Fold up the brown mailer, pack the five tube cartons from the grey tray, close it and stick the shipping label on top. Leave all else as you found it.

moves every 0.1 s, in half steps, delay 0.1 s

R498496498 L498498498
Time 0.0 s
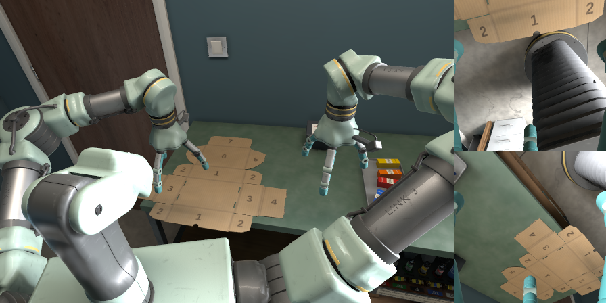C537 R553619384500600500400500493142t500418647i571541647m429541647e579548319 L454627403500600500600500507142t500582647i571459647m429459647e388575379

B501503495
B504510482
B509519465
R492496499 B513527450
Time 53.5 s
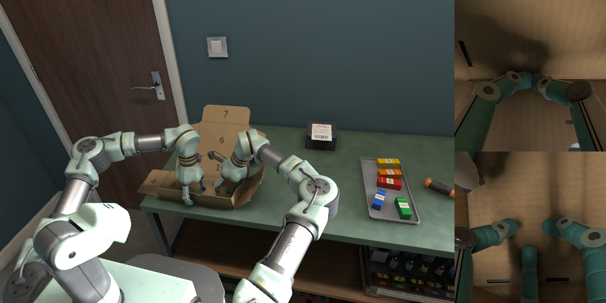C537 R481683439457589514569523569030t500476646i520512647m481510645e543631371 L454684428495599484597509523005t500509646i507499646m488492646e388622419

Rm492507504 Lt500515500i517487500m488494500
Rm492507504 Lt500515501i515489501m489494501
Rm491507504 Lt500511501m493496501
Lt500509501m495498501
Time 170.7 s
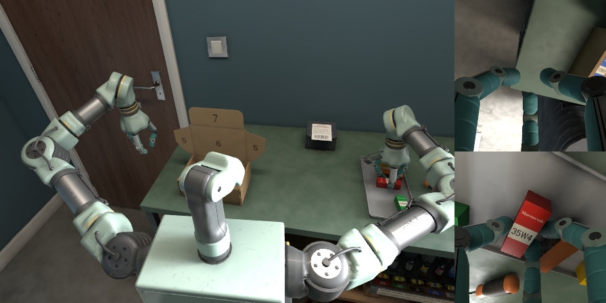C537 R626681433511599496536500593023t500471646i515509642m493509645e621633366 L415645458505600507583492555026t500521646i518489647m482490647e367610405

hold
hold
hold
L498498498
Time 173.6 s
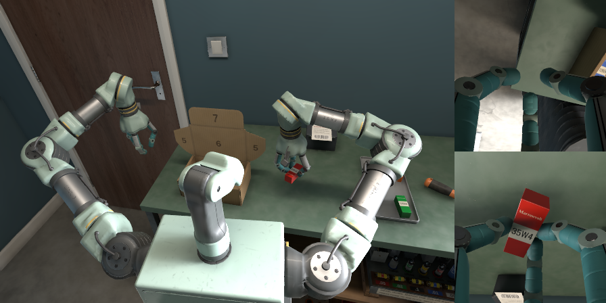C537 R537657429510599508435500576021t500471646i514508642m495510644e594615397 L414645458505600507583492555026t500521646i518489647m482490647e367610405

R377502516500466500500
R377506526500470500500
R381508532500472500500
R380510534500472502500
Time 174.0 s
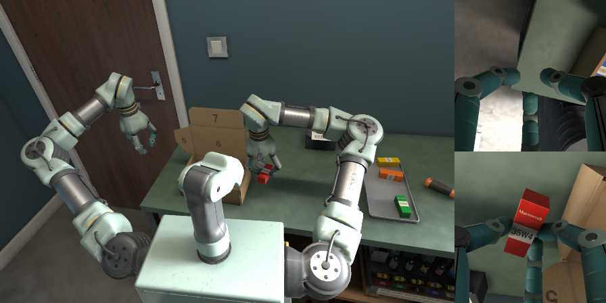C537 R514658431508599510420501560021t500471646i514508642m495510644e576614409 L414645458505600507583492555026t500521646i518489647m482490647e367610405

R382510537500472502500
R382510537502472502500
R382510537502474500500
R382510535502474500500
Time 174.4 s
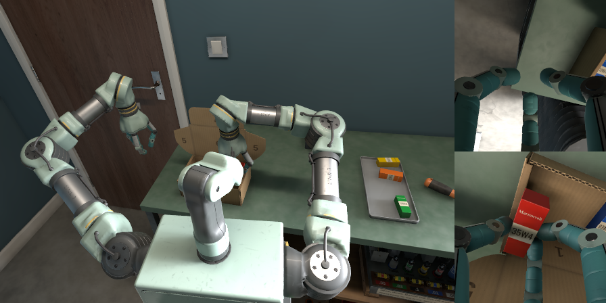C537 R489660440506599510409501542021t500471646i514508642m495510644e550614417 L414645458505600507583492555026t500521646i518489647m482490647e367610405

R389510533502474502500
R424506522502482502500
hold
hold
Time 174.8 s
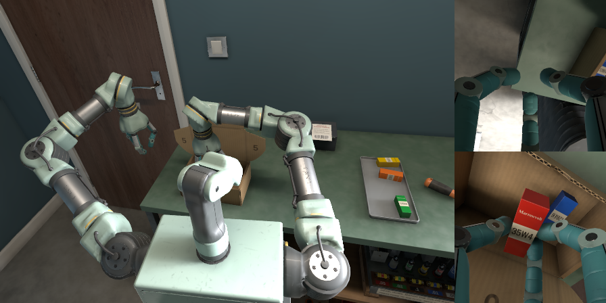C537 R471662445504599511405501530021t500471646i514508642m495510644e536614418 L414645458505600507583492555026t500521646i518489647m482490647e367610405

R504496497
hold
hold
hold
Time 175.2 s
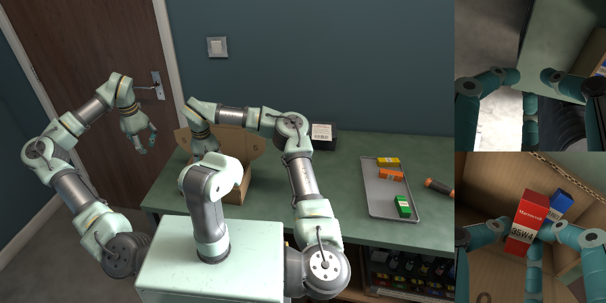C537 R471662445504599512404500529021t500471646i514508642m495510644e535614418 L414645458505600507583492555026t500521646i518489647m482490647e367610405

hold
R504498497
hold
hold
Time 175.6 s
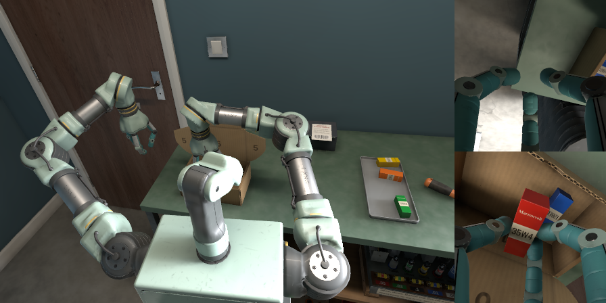C537 R471662445504599512404500529021t500471646i514508642m495510644e535614418 L414645458505600507583492555026t500521646i518489647m482490647e367610405

hold
R500528498
R501560496
R501584496
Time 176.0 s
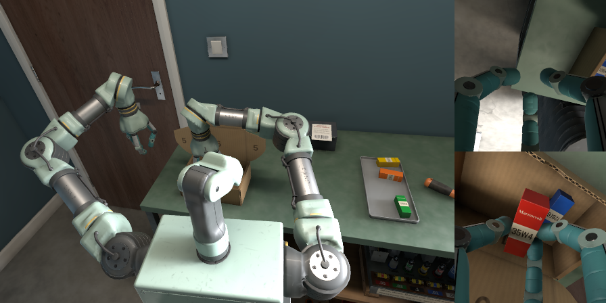C537 R471667445504599512404500529021t500471646i514508642m495510644e536618419 L414645458505600507583492555026t500521646i518489647m482490647e367610405

R503582496
R502566498
R502546498m506493496
R500522498t500506498i503501501m500496498
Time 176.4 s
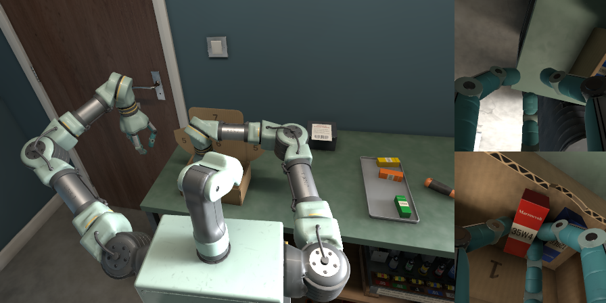C537 R471680445504599512404500529021t500471646i514508642m495510644e537626421 L414645458505600507583492555026t500521646i518489647m482490647e367610405

Rt500502500i508504503m489503501
Rt500499500i512507504m481507502
Rt500498500i511506503m481507502
Rt500498500i509505502m483504501
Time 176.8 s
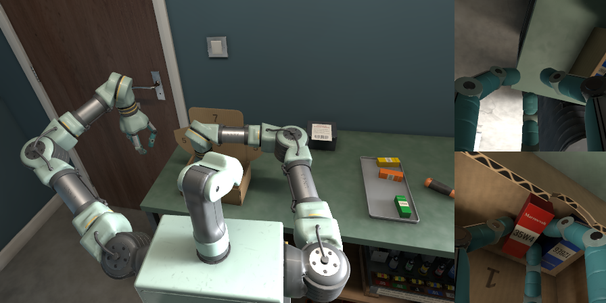C537 R471682445504599512404500529038t500471646i523514646m480515646e537628422 L414645458505600507583492555026t500521646i518489647m482490647e367610405

Ri503502501m492500501
Rm498499500
Ri499499500
hold
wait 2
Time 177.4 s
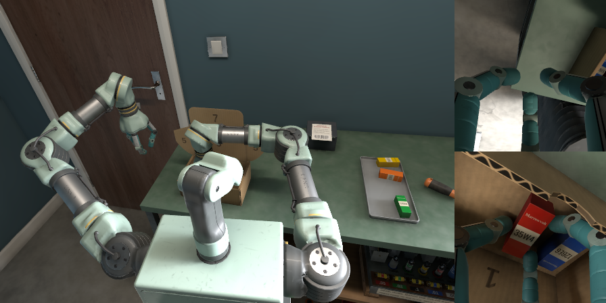C537 R470682445504599512404500529045t500470646i526515647m473516646e537628422 L414645458505600507583492555026t500521646i518489647m482490647e367610405

hold
L504496497
hold
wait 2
R503452496
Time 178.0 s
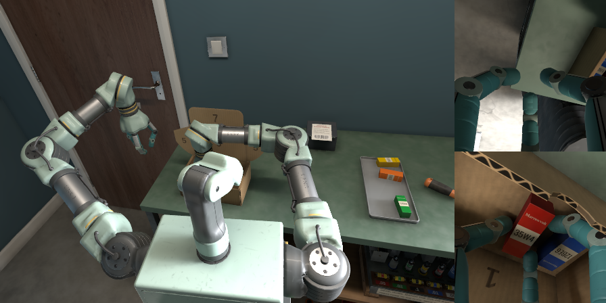C537 R470682445504599512404500529045t500470646i526515647m473516646e537628422 L415645458505600507583492555026t500521646i518489647m482490647e367610405

R504406497t500497500i503502500m497501500
R515374492
R534382486500498500500m498501500
R568414477
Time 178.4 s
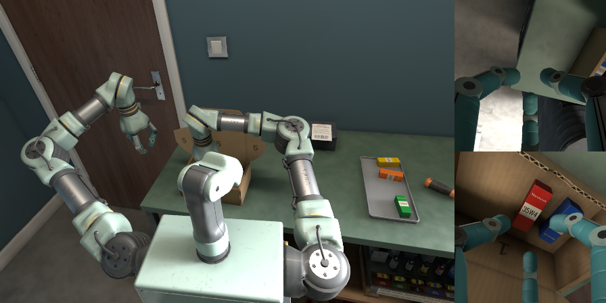C537 R473663444504599512404500529051t500467646i529517647m471517646e538615418 L414645458505600507583492555026t500521646i518489647m482490647e367610405

R597450469500498500500e591478486
R618480461500498500500
R624494460
R625498458498496500500
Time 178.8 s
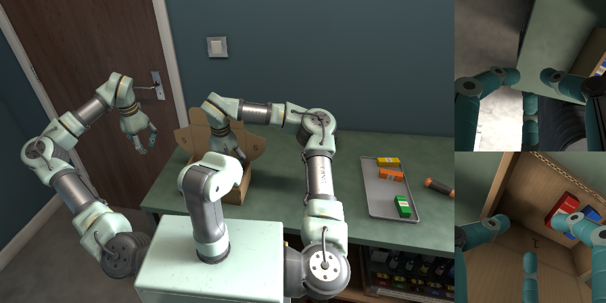C537 R489657439503599512404500528051t500467646i529517647m471517646e552612416 L415645458505600507583492555026t500521646i518489647m482490647e367610405

R623498458
R621496458
R623498458500498498500
R624498460
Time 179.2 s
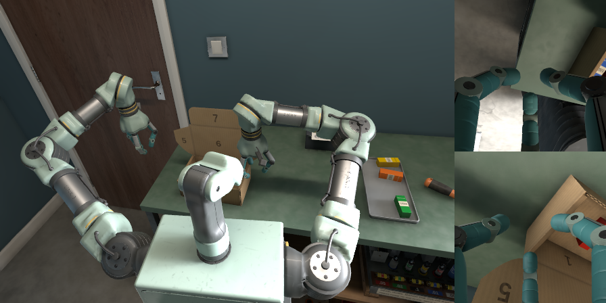C537 R515657431503599512403500526051t500467646i529517647m471517646e580613407 L415645458505600507583492555026t500521646i518489647m482490647e367610405

R624500462500496500500
R624502464498496500500
R626504466
R625504468498498498500
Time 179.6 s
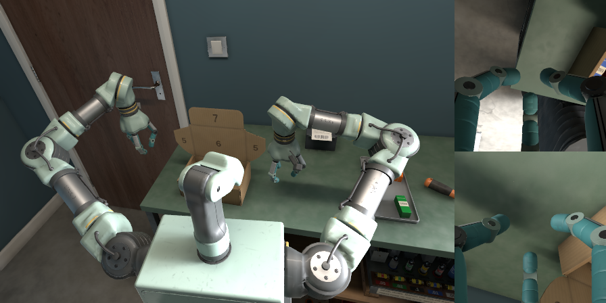C537 R538658424502599512403500524051t500467646i529517647m471517646e600616392 L415645458505600507583492555026t500521646i518489647m482490647e367610405

R625502468
R625502468500498500500
R625504468500496500500
R625504468
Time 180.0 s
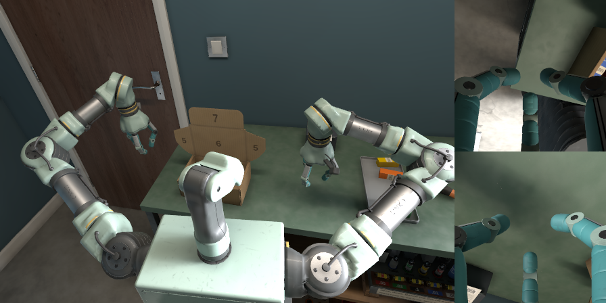C537 R561659419502599512402499522051t500467646i529517647m471517646e615619373 L415645458505600507583492555026t500521646i518489647m482490647e367610405

R623504470500496498500
R623502468
R623504468500498498500
R625504468500498500500
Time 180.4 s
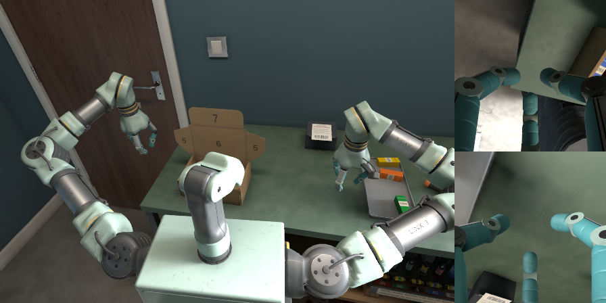C537 R584660413502599512402500520051t500467646i529517647m471517646e624624354 L415645458505600507583492555026t500521646i518489647m482490647e367610405

R623508470
R623514470500496498500
R621522470
R619530470
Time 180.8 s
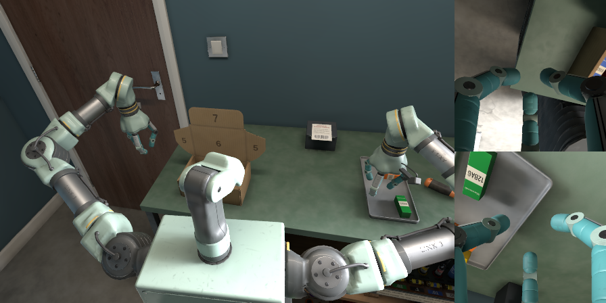C537 R607663408502599512402499518051t500467646i529517647m471517646e628631339 L415645458505600507583492555026t500521646i518489647m482490647e367610405

R611532472
R573522480
R534510490
hold
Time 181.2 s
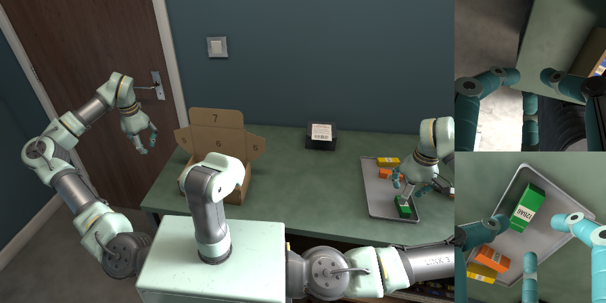C537 R622668404502599512402499518051t500467646i529517647m471517646e628635333 L415645457505600507583492555026t500521646i518489647m482490647e367610405

hold
hold
hold
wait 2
R496494499
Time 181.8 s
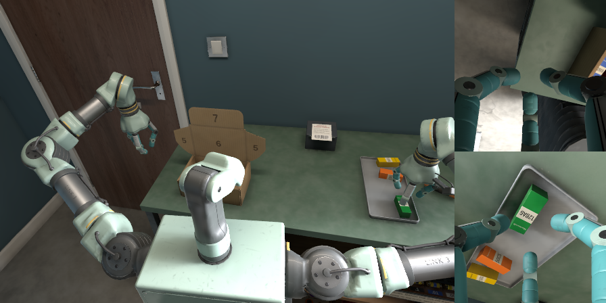C537 R622668404502599512402500518051t500467646i529517647m471517646e628636332 L415645458505600507583492555026t500521646i518489647m482490647e367610405

hold
hold
hold
R501528506500498500500
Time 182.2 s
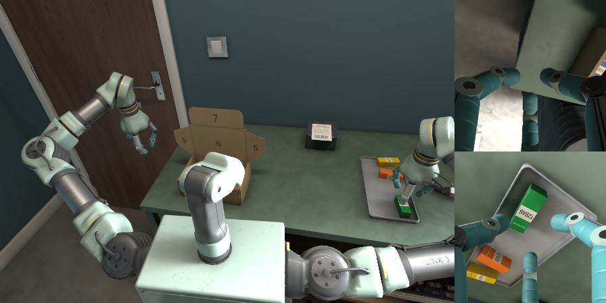C537 R622667404502599512402500518051t500467646i529517647m471517646e628635333 L415645458505600507583492555026t500521646i518489647m482490647e367610405

R502556512
R503574510
R501564504
R498540500
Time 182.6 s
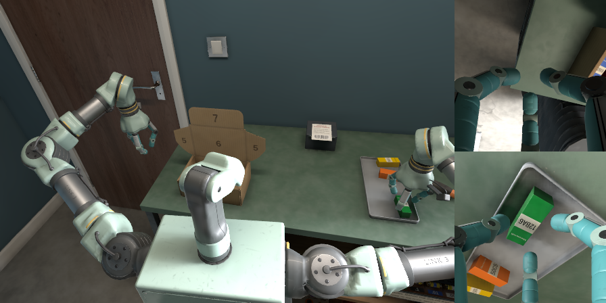C537 R623679407502599512401500517051t500467646i529517647m471517646e629638332 L415645458505600507583492555026t500521646i518489647m482490647e367610405

hold
hold
Rt500503500i496498500m503498500
Rt500504500i495497500m504498500
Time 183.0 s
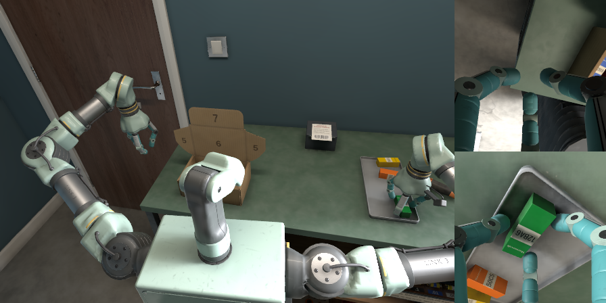C537 R622681406502599512402500517050t500467646i529517647m471516646e629639331 L415645458505600507583492555026t500521646i518489647m482490647e367610405

Rm504498500
Rt500504500i495497500m504498500
Rt500504500i495497500m504498500
Rt500504500m504498500
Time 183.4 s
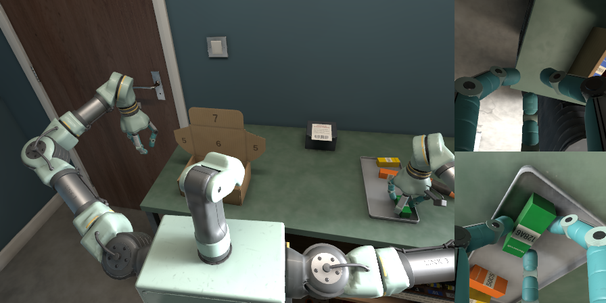C537 R622681407502599512402500517038t500472646i523513647m476514646e629639331 L415645458505600507583492555026t500521646i518489647m482490647e367610405

Rt500504500i495497499m504498500
Rt500499500i500500499m504497500
Rm504497500
Rm504497500
R500498498i501500500m505497500
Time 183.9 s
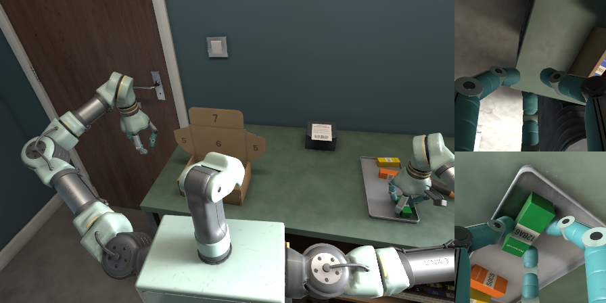C537 R622681407502599512402500517035t500472647i521513646m480512647e629639331 L415645458505600507583492555026t500521646i518489647m482490647e367610405

Rm505496500
Rm503498499
Rt500504499i497498499m504497497
Rt500508497i492496497m507495495
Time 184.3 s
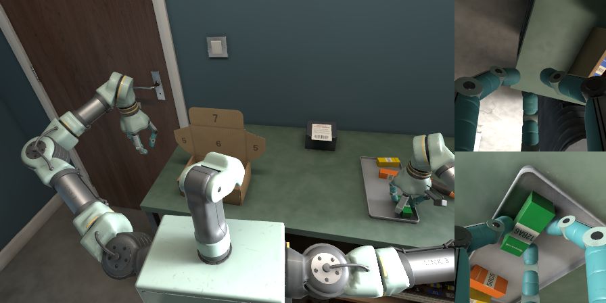C537 R623681406502599512401500517033t500471647i522513646m483511647e629639331 L415645458505600507583492555026t500521646i518489647m482490647e367610405

Rt500510497i490494496m510493495
Rm509493495
Ri495496498m509492495
Rt500509497i497497499m507492496
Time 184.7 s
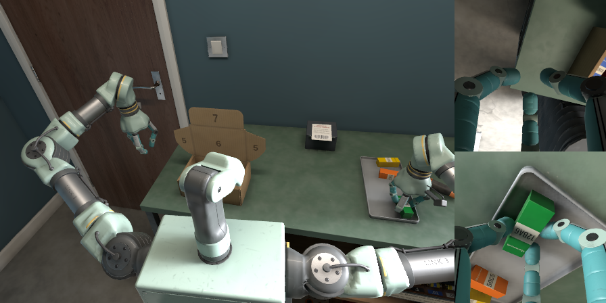C537 R623681406502599512402500517026t500473646i515510644m487511645e629639331 L415645458505600507583492555026t500521646i518489647m482490647e367610405

Ri498497499
hold
Rm506491496
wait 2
Ri498496499m505490496 L496498497
hold
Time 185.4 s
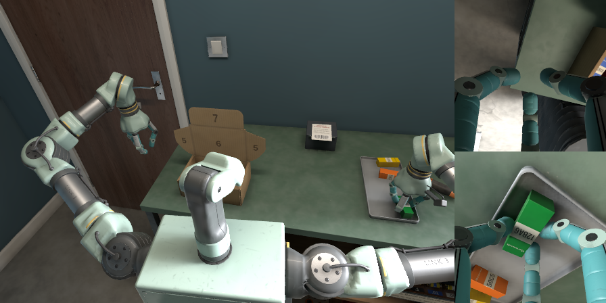C537 R623681406502599512402500517025t500473646i515510644m487510645e629639331 L415645458505600507583492555026t500521646i518489647m482490647e367610405

L496498499
hold
hold
hold
R498452500i499497499m505490496
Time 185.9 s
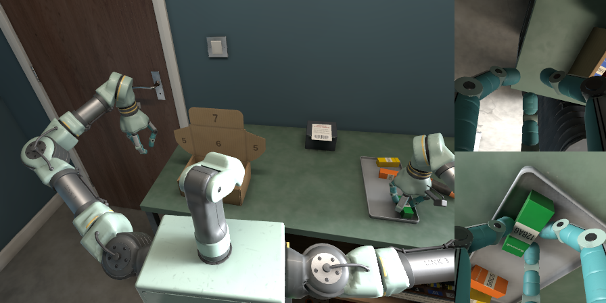C537 R623681406502599512402500517025t500473646i515510644m487510645e629639331 L415645458505600507583492555026t500521646i518489647m482490647e367610405

R494408499
R477380503e495456538
R453390508500502500500e492448541
R419424515500504500500i500497499m504489496
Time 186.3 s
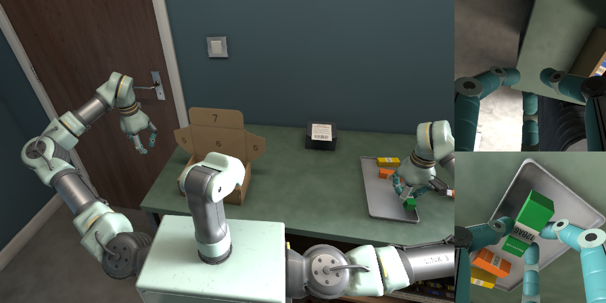C537 R621666407502599512402500517025t500473646i515510644m487510645e628633336 L415645458505600507583492555026t500521646i518489647m482490647e367610405

R394458520
R380482522498504500500 L498498498
R376492524
R376494524500504500500i501497500
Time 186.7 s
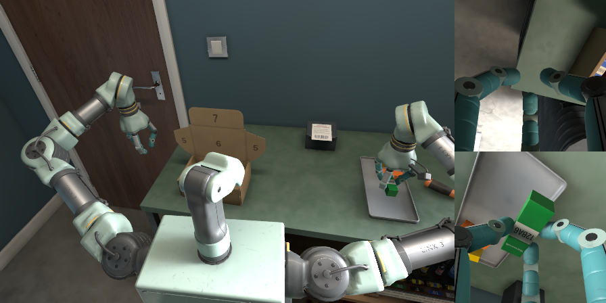C537 R602658411503599512402501520026t500472646i515510644m486509645e626626347 L415645458505600507583492555026t500521646i518489647m482490647e367610405

R376494524
R376494524502502502500
R376496524500502502500e461474594
R376496524500504502500
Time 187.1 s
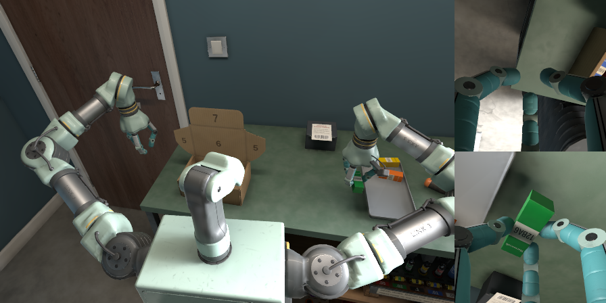C537 R579658416503599512402501521026t500472646i516509644m486509645e621622362 L414645458505600507583492555026t500521646i518489647m482490647e367610405

R376494524
R375494526502504502500
R376494524i502496499m504490496
R376496524500504502500
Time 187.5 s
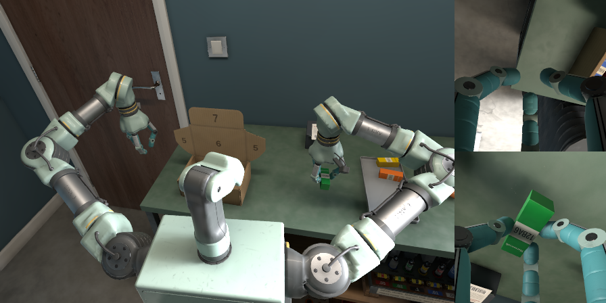C537 R556657421503599512403500524026t500472646i516509644m486509645e610618381 L414645458505600507583492555026t500521646i518489647m482490647e367610405

R378494524
R377496526500504500500
R377498526
R377502528
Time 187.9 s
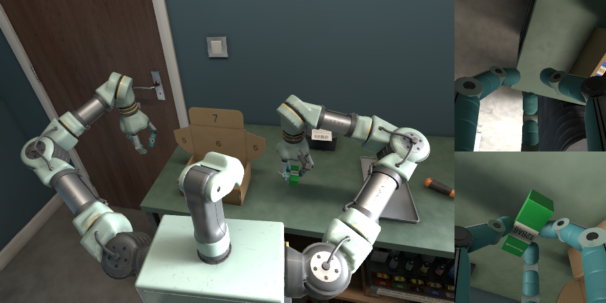C537 R533657426504599511403501526026t500472646i516509644m486509645e592615399 L414645458505600507583492555026t500521646i518489647m482490647e367610405

R379506530502502502500
R382508535
R382510537t500511496i502497501m504491497
R384512537500502500500
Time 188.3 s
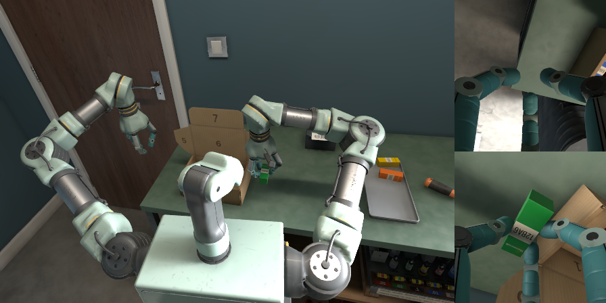C537 R510658432504599512404500527026t500472646i516509644m487509645e572615411 L414645458505600507583492555026t500521646i518489647m482490647e367610405

R382514535
R382514535502502500500
R391512534502502502500
R426506522
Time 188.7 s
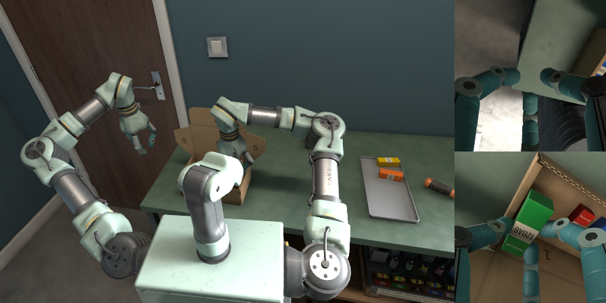C537 R491661439504599511404501528026t500472646i517509645m487509645e555615416 L414645458505600507583492555026t500521646i518489647m482490647e367610405

R468502510
hold
hold
hold
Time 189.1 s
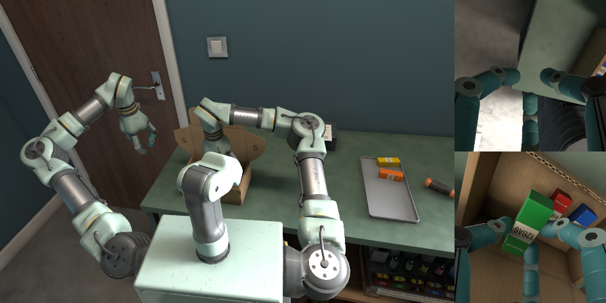C537 R481662442504599511404500529026t500472646i517509645m487509645e546616418 L414645458505600507583492555026t500521646i518489647m482490647e367610405

hold
hold
hold
R504498497
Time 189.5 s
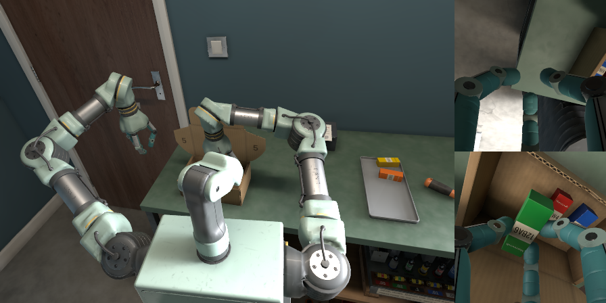C537 R481662442503599511404500529026t500472646i517509645m487509645e546616418 L414645458505600507583492555026t500521646i518489647m482490647e367610405

hold
hold
hold
R500528498
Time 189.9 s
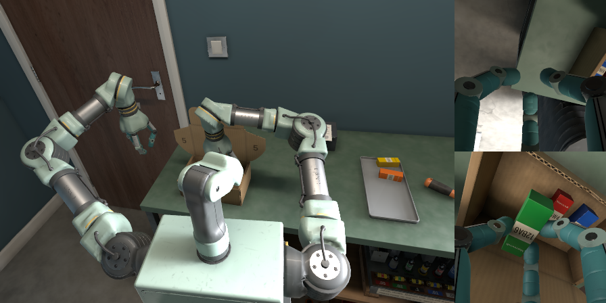C537 R481662442503599511404500529026t500472646i517509645m487509645e547616418 L414645458505600507583492555026t500521646i518489647m482490647e367610405

R502560498
R503586496
R503584496
R503566496
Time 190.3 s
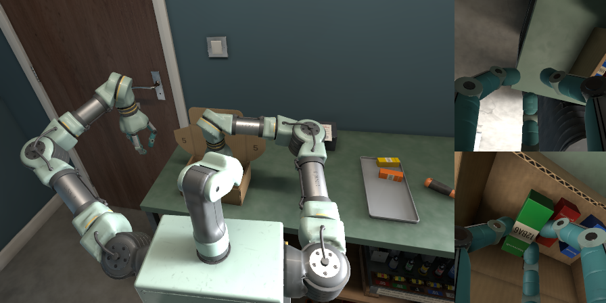C537 R481674442504599511404500529026t500472646i517509645m487509645e547622420 L414645458505600507583492555026t500521646i518489647m482490647e367610405

R502544498t500508497i501497499m504494497
R500522498t500503499i500499500m501498499
Rt500499500i501500500m499500500
Rt500498500i502501500m497500500
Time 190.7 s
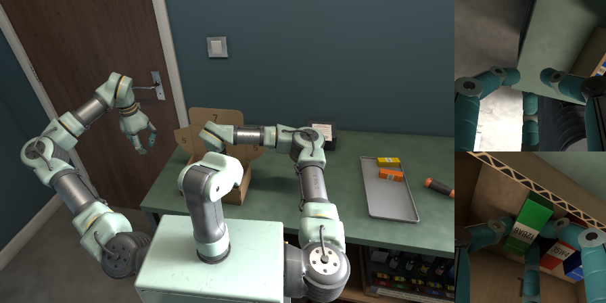C537 R481682442503599512404500529027t500471646i516509645m487511645e548630421 L414645458505600507583492555026t500521646i518489647m482490647e367610405

Rt500497500i504502500m496501500
Rt500496500i505502500m496501500
Rm496501500
Rt500499500m498501500
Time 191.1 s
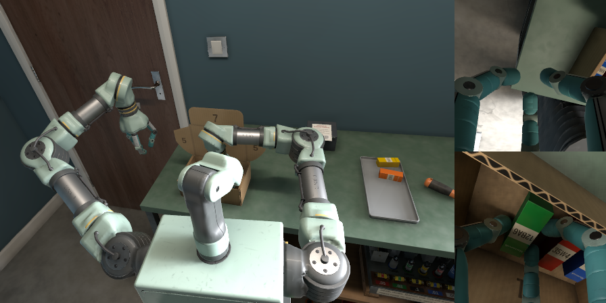C537 R481682442503599511404500529036t500467647i521511645m483512645e548630421 L414645458505600507583492555026t500521646i518489647m482490647e367610405

Rt500503500
Ri503503501m494503501
Ri504503501m493503501
hold
hold
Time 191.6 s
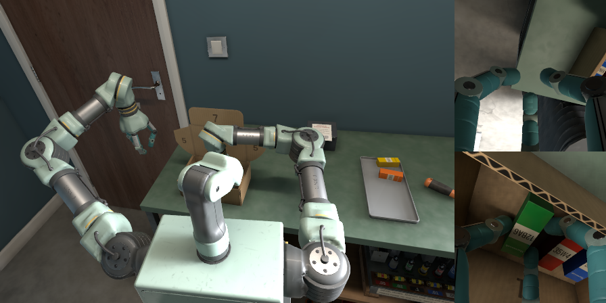C537 R481682442503599511404500529041t500470647i524513645m477514646e548630421 L414645458505600507583492555026t500521646i518489647m482490647e367610405

Ri501501501
Ri501501501m499500500
Rm499500500
hold
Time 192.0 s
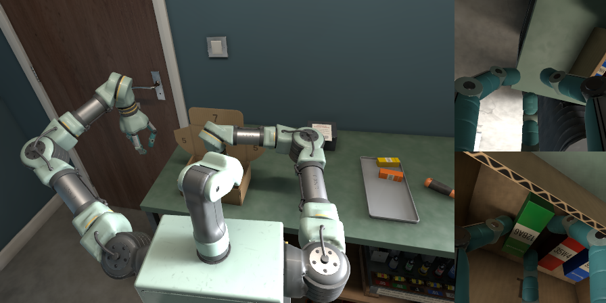C537 R481682442503599511404500529044t500470647i526515646m475515646e548630421 L414645458505600507583492555026t500521646i518489647m482490647e367610405

L504496497
hold
hold
hold
hold
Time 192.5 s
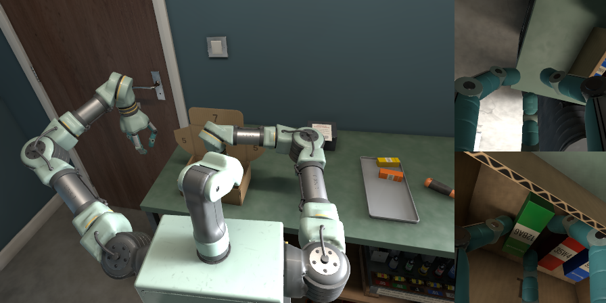C537 R481682442503599511404500529044t500470647i526515646m474515646e548630421 L415645458505600507583492555026t500521646i518489647m482490647e367610405

R502452498
R504408497t500496500i503502500m497502500
R513378494
R530386486500496500500t500497500
